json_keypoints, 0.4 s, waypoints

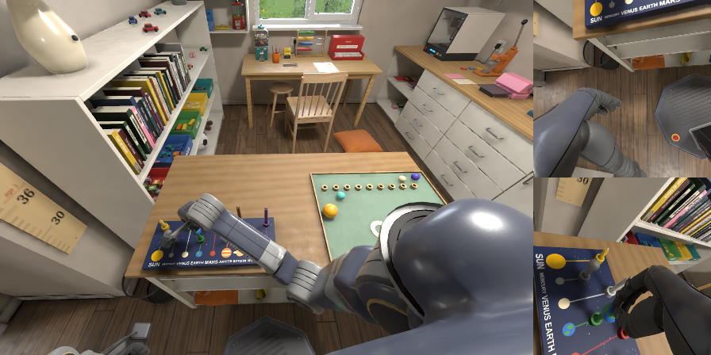R 493 36 125, 2 1 -100, 93 36 3, 0, tips 15 43 121, 23 54 124, 6 55 124, -10 42 59, -22 40 54. L 184 214 135, -52 -9 -85, -84 -14 53, 96, tips 15 12 123, 21 -106 124, 4 -106 125, -13 -107 122, -28 -104 102. Base. Head -26 48. Camera 97 -35 729, 60 -30 -74, -45 -90 0
{"right": {"points": [489.5, 34.8, 245.1, 483.2, 32.8, 124.9, 501.8, 40.0, 125.5], "thumb": [15.1, 43.5, 121.2], "index": [22.8, 54.3, 123.8], "middle": [5.9, 55.4, 123.8], "ring": [-9.6, 41.9, 59.3], "little": [-21.5, 40.3, 53.6]}, "left": {"points": [246.6, 225.0, 237.3, 135.7, 205.5, 165.9, 232.8, 222.3, 104.8], "thumb": [15.0, 12.0, 123.1], "index": [21.1, -105.7, 124.2], "middle": [4.0, -106.2, 125.3], "ring": [-12.5, -106.9, 121.5], "little": [-28.1, -104.4, 102.2]}, "base": [0.0, 0.0, 0.000], "head": [-0.462, 0.837]}

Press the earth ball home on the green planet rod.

{"right": {"points": [492.3, 34.7, 246.2, 471.1, 26.0, 126.1, 514.3, 42.8, 126.2], "thumb": [15.0, 24.0, 124.3], "index": [23.5, 71.7, 125.3], "middle": [5.9, 69.7, 125.6], "ring": [-9.6, 39.9, 65.3], "little": [-21.5, 39.3, 59.6]}, "left": {"points": [250.1, 225.5, 237.2, 139.0, 206.0, 166.1, 236.0, 222.7, 104.7]}, "base": [0.0, -0.1, 0.000], "head": [-0.460, 0.837]}
